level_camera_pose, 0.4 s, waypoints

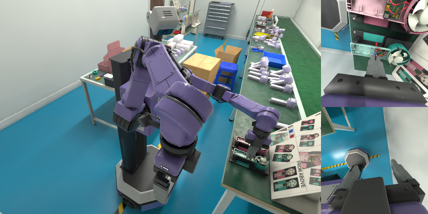R 45 376 210, 0 100 0, -50 0 -87, 94. L 462 654 487, -11 97 -24, 90 0 -44, 2. Base. Camera 720, 3 61 79, 100 -5 0
R511594302500600500450500413094 L615664372489597476590500456002 B500500500

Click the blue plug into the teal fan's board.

R512594303 L615663371489597477590500456000
